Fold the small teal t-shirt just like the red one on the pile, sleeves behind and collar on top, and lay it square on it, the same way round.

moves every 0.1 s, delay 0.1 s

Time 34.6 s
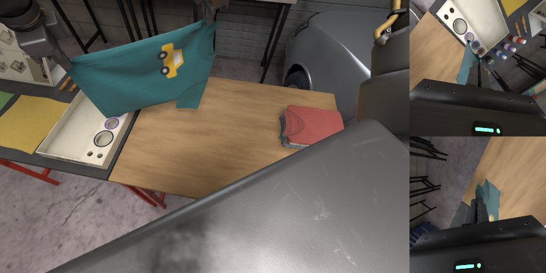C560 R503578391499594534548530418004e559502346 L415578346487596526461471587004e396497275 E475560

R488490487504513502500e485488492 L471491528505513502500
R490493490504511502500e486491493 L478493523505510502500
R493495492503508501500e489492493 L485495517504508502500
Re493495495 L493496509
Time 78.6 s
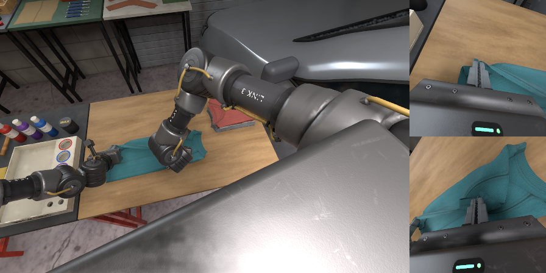C560 R468684341479579558596529496003e501579336 L400686341484565575598500522003e373592265 E475560

hold
hold
R500494501501498498500e501498501 L500498500
R500488502502496497500e503496503 L500496500501500500500e497502495
R500481504503494494500e504493506 L500494501502500501500e496504492
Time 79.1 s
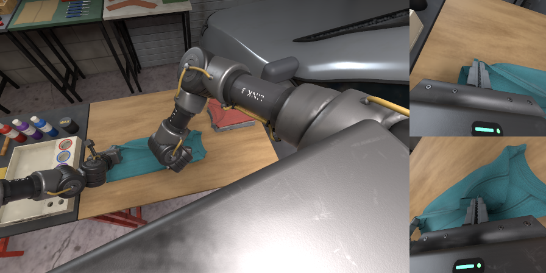C560 R468682341479578559596526499003e501578337 L400685341484564575598500522003e373592264 E475560

R499478506504492492500e505492507 L499493501502500501500e496505492
R498476508505490491500e505490507 L499492502502500501500e497503494
R498477510505490491500e502486506 L498492503502500500500e497502494
R498478512505491491500 L499493504502500500500e498503494
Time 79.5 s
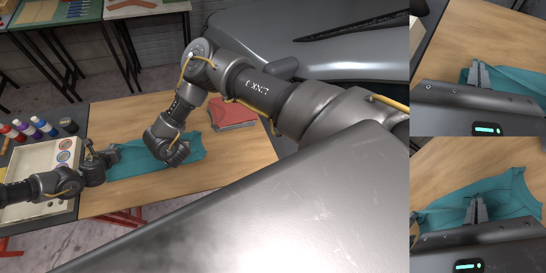C560 R468673344481577561598515512003e503574339 L400683342483562576598500522003e372593261 E475560

R497480514504491491500 L499493505503500501500e499503495
R497483515504490491500e503486506 L499494505e500503498
R498486516504490491500e509493508 L498494505503500501500
R498489517505490491500 L498494506
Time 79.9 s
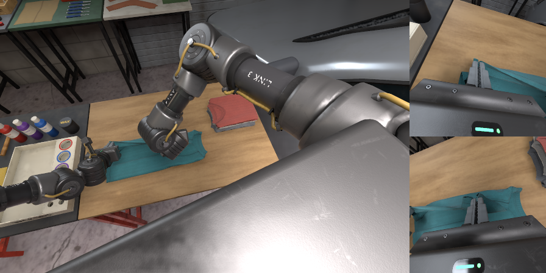C560 R467667349482576562597504523003e503569341 L399680344483560578598500522003e372594260 E475560

R497491518505490491500 L499495506502500501500
R497494519504490492500e507494505 L498495506502500500500
R496497519504490493500e513499509 L498496505502500500500
R496499522504489494500e520503512 L497496507502500501500
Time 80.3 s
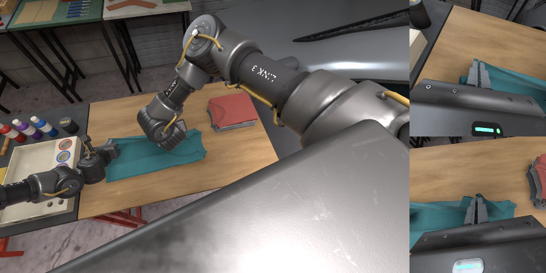C560 R465663357482574565592490537003e507566344 L398678346482557580598500521003e372593261 E475560

R495500525504489495500e522503513 L498497509502500501500
R495500528503489495500e523501513 L498497510502500501500
R495500530503489495500e523501512 L498497510502500500500
R494500532504488495500e524501512 L497497511502500500500
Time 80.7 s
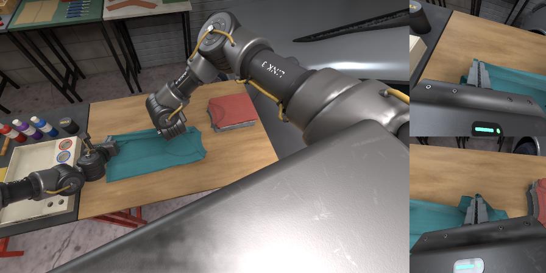C560 R463664366479573565586482548003e512567347 L397677349482555581598501521003e372593261 E475560

R493500532504488495500e524503511 L497498511502500500500
R494500528503490496500e521505508 L497498510
R496501522502493497500e516505506 L498499507
R499501512e509503503
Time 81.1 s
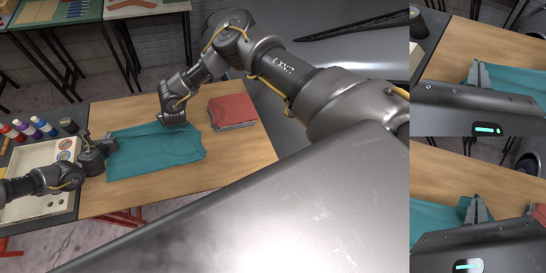C560 R461664379474571565576474559003e522569351 L396677354482554583598500521003e374594263 E475560

Re504500502
hold
hold
L500500500
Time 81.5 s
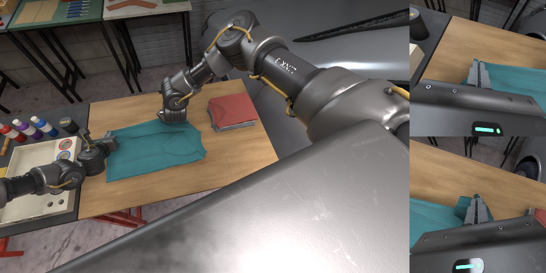C560 R461664380473571565576474560003e524569352 L396676354482554583598500521003e374594263 E475560

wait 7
R500499500
hold
hold
R500500500
hold
hold
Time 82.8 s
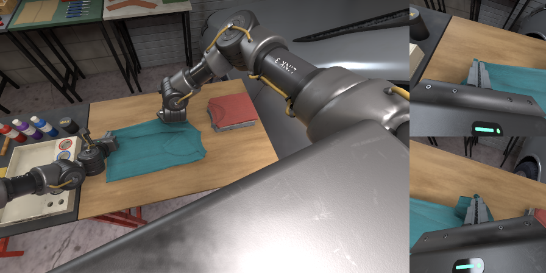C560 R461664380473571565576474560003e523569352 L396677354482554583598500521003e374594263 E475560

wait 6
R500501503499499499500e504502501 L500500502
R500502506498499499500e507504502 L499501503499499500500
R500503510497500499500e510508502 L499503506497499500500
R500505512496500499500e508505502 L498504508496500499500
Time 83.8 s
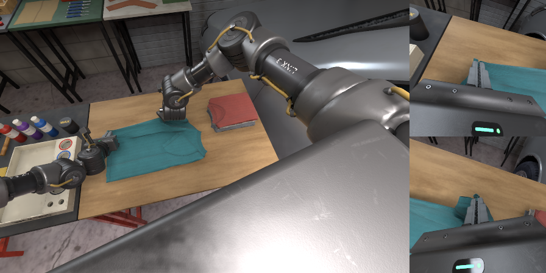C560 R461664382474572564575474561003e525569352 L396677355482554582598500522003e374594264 E475560

R500505515495500499500 L498504509495500499500
R499505515495499499500 L498504508495500499500
R499503512496500499500 L498503507496500499500
R500502509497500499500 L498502505497500499500
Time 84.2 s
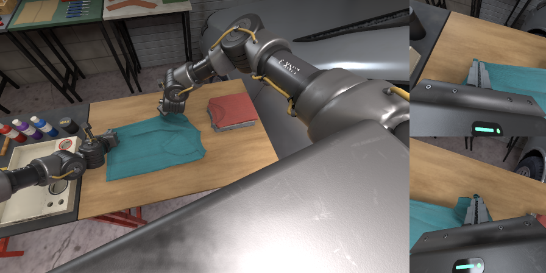C560 R460667388475577559575477562003e527571353 L395679359483560578598500522003e376593266 E475560

R500501504
hold
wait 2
R500500500
L500500500
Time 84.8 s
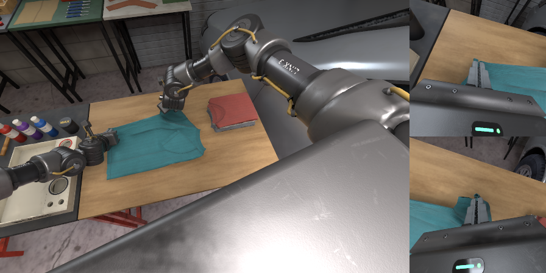C560 R460667389475578557575478563003e526571353 L395679359483561577598500522003e376593267 E475560

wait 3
Re502503500
Re508507501
Re511511501
R501499499501500500500 L500500499501500501500
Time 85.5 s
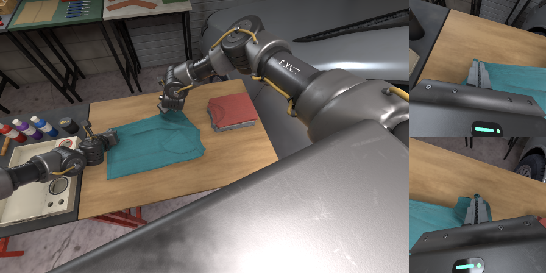C560 R460667389475578557575478563003e527572353 L395679359483561577598500522003e376593267 E475560

R501496496504500501500 L500498498503500501500
R501492491507500501500 L501498496505500501500
R502490487509500502500 L500496495508500502500
R503489485511500502500 L501496494510500503500
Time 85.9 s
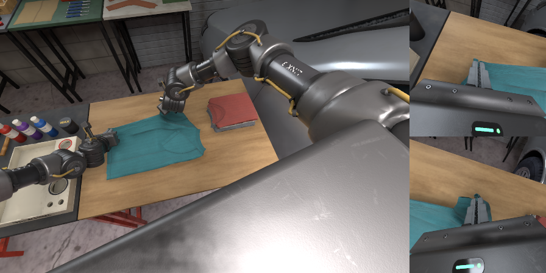C560 R460666387474575561575476562003e529574353 L395679358482558579598500522003e376594266 E475560

R503490484511500502500 L502497493510500503500
R503491483512500502500 L502497493510500502500e503516490
R503493482512500503500 L502497493510500502500e504521486
R503495481512500503500 L501498492510500502500e505523485
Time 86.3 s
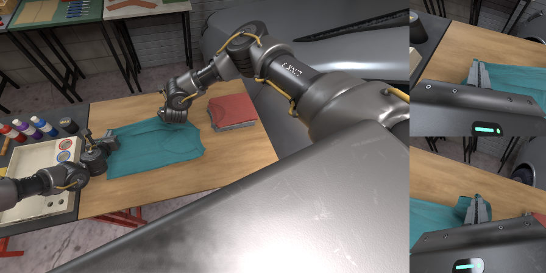C560 R461661380472563572576469557003e529576352 L396677356481546587598500522003e377600262 E475560

R502496480511500502500 L501498492510500502500e507520487
R503498480511500502500 L501498492509500502500e507517490
R503501479511500502500 L503499491508500502500
R504502479511500502500 L503500491507500502500
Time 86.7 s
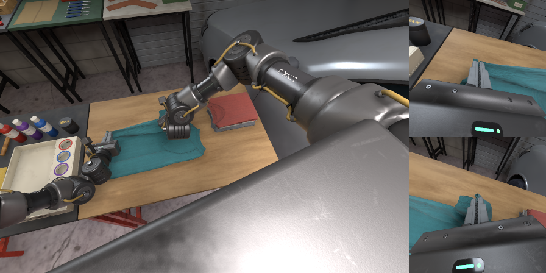C560 R462660373470552580577464553003e528580351 L396676353480535591598500521003e379605258 E475560

R503503477510500502500 L503501491507500502500
R503503478510500502500 L502501492506500501500e508516490
R504504479510500502500 L501501492506500501500e508517488
R504506480509500502500 L500501492505500501500e507514489
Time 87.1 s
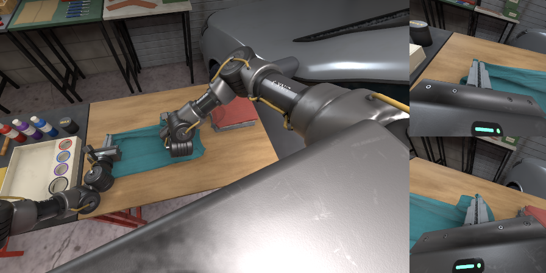C560 R464661364468538587578459547003e525590345 L397677349479526594598500521003e382612254 E475560

R503509480508500502500 L501501493505500502500
R503511482507500501500 L502501494
R503513482507500501500 L502502495503499501500
R504514483506500501500 L501502495503500500500
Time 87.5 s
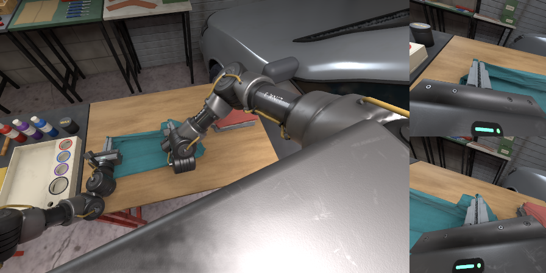C560 R465664357467529590579456543003e522595341 L398677347479520596598501521003e384615252 E475560

R503515482506500502500 L501503495503500500500
R503515483505500501500 L501503494503500501500
R503515484504500501500 L502504494503500501500
R503514486503500501500 L501503495
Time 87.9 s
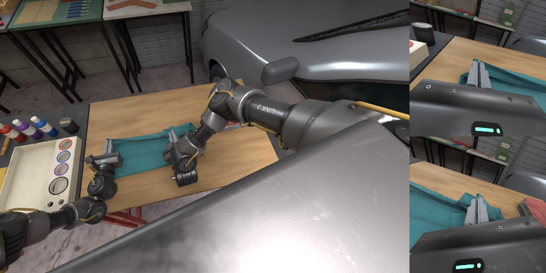C560 R466671350467520592580454539003e518604333 L398678345479516596598501522003e387619251 E475560

R503512489503501501500 L501503496502500500500
R501507493 L501502497
R500504496501500500500
hold
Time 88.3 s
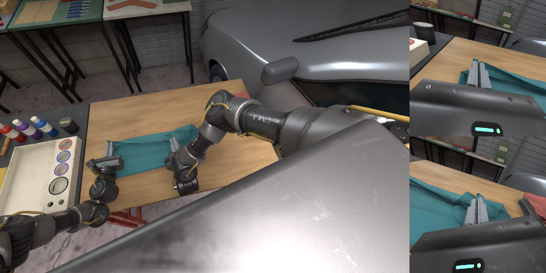C560 R467675346467517593581454537003e517607330 L399680343479514597598500521003e389621250 E475560

R501500500
hold
R501499500500500500511 L500500500500500500511
R500500500
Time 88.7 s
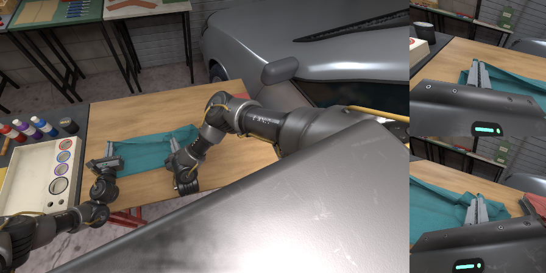C560 R467675346467517593580454537003e517607330 L399680343479514597598500521003e389621250 E475560

hold
hold
R500500500500500500510 L500499500500500500510
hold
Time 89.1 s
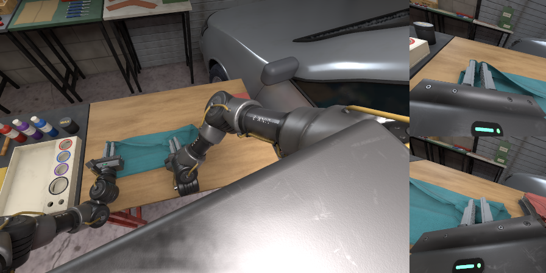C560 R467675346467517593580454537021e516607330 L399680343479514597598500521021e389621250 E475560

R500500500500500500512 L500499500500500500512
L500500500
hold
hold
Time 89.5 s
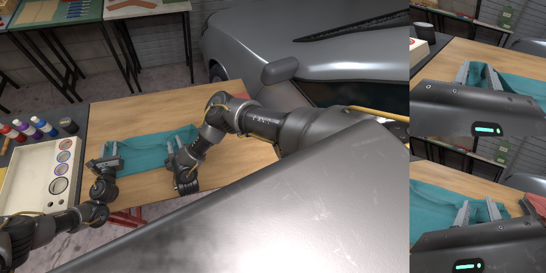C560 R467675346467517593580454537036e516607330 L398679343479514597598500521037e389620250 E475560

R501499499 L501500499
R502499493498500499500 L501500493498500500500
R503500486495500499500 L502500486496500499500
R504499479491501498500 L502498479493500499500e480493485
R505497475489501497500 L503496475491500498500
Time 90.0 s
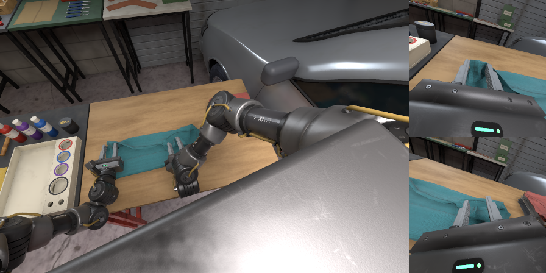C560 R468675343467520592580454538036e518608330 L399680341479516596598500522037e386620248 E475560

R507495478487500497500 L501493476489500497500
R507493483486500497500 L500490480487500497500
R507490487484500497500 L499486483484500497500
R507488489484500496500 L499482485483500496500
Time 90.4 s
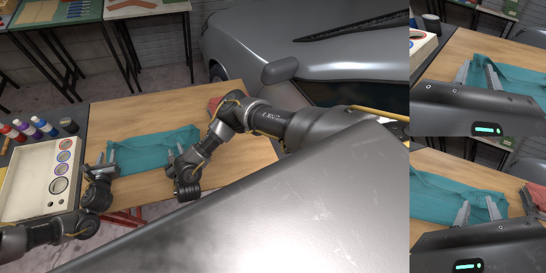C560 R470673335469536588579458545036e526610333 L399677332479530593598500522037e376613243 E475560

R507485491484500497500 L499480487483500496500
R506485492485500497500 L499481489483501496500
R505485495485503499500 L499483493485503497500
R505486497486506500500 L498485496487504498500
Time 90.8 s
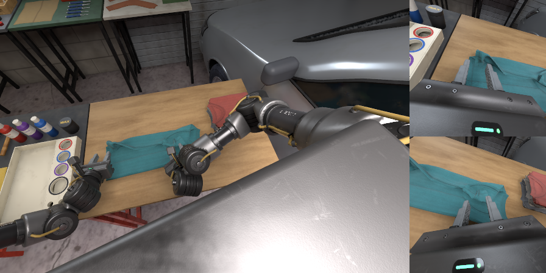C560 R473667331472558576577466554036e546616334 L399669326482554582598500521037e361596240 E475560

R505487500487509502500 L499488498488506499500
R505487501488510503500 L498488498489508499500
R505486503488511503500 L498489498489508499500
R505486505488511503500 L498489498489508499500
